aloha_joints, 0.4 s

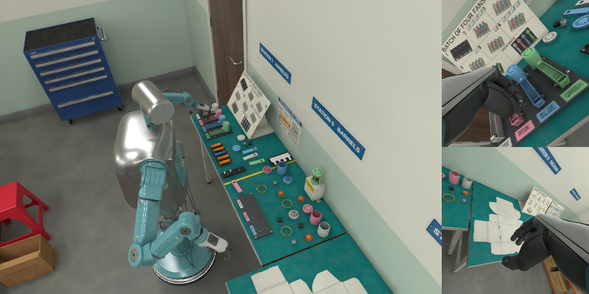R joints -22 50 63 132 59 -101 23, 287 -521 330, 1 0 -100, 91 -42 1, 38, tips 15 20 125, 21 73 125, 4 73 125. L joints -49 55 35 92 75 -32 -11, 271 613 79, 1 0 -100, -98 -22 -1, 3, tips 15 -37 123, 21 -55 125, 4 -55 125. Torso joints 398. Base. Camera 324 -1121 1536, 1 70 -71, 99 -9 -7
[-0.862, 0.967, 0.611, 1.602, 1.311, -0.555, -0.190, 0.03, 0.015, -0.037, 0.123, 0.021, -0.055, 0.125, 0.004, -0.055, 0.125, -0.376, 0.867, 1.096, 2.306, 1.026, -1.762, 0.396, 0.40, 0.015, 0.020, 0.125, 0.021, 0.073, 0.125, 0.004, 0.073, 0.125, 0.398, 0.000, 0.000, 0.000]

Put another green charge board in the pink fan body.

[-0.762, 0.967, 0.587, 1.376, 1.559, -0.586, -0.533, 0.00, 0.015, -0.045, 0.121, 0.021, -0.050, 0.123, 0.004, -0.051, 0.124, -0.376, 0.867, 1.096, 2.306, 1.025, -1.762, 0.396, 0.40, 0.015, 0.020, 0.125, 0.021, 0.073, 0.125, 0.004, 0.074, 0.125, 0.398, 0.000, 0.000, 0.000]
